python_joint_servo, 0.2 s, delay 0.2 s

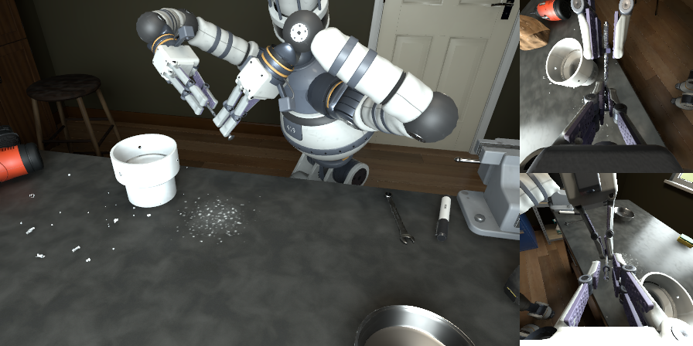R joints 145 16 80 75 -17 -52 115, 432 135 169, -11 86 -50, 96 23 19, 20. L joints 154 66 90 113 -67 -79 -23, 419 205 141, 47 -40 -79, -88 -31 -36, 5. Torso joints 369. Camera 738 812 460, -46 -70 -54, -84 55 0
right.servo_j([2.527, 0.282, 1.392, 1.310, -0.305, -0.916, 2.011])
right.gripper.move(0.020)
left.servo_j([2.694, 1.151, 1.569, 1.972, -1.166, -1.381, -0.403])
left.gripper.move(0.005)
torso.move(0.369)

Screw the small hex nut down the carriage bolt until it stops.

right.servo_j([2.401, 0.290, 1.599, 1.308, -0.554, -0.974, 1.158])
left.servo_j([2.697, 1.151, 1.572, 1.970, -1.164, -1.384, -0.403])
left.gripper.move(0.000)
